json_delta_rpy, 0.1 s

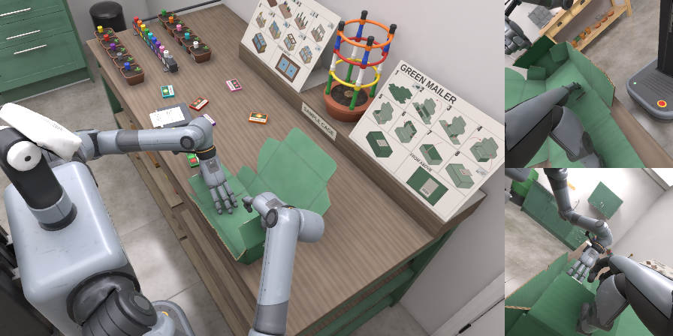R 478 -30 918, -2 32 -95, -6 95 32, 24, tips 18 18 108, 26 73 109, 6 44 75, -13 40 67. L 443 204 798, 1 13 -99, -1 99 13, 96, tips 16 25 116, 34 -144 94, 6 -160 91, -22 -146 94. Base. Camera 144 -531 1819, 35 56 -75, 86 -51 2

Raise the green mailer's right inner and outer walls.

{"right": {"position": {"x": -1.9, "y": -1.5, "z": 8.5}, "rotation": {"roll": -3.7, "pitch": -0.3, "yaw": 0.0}, "grip": 0.27}}
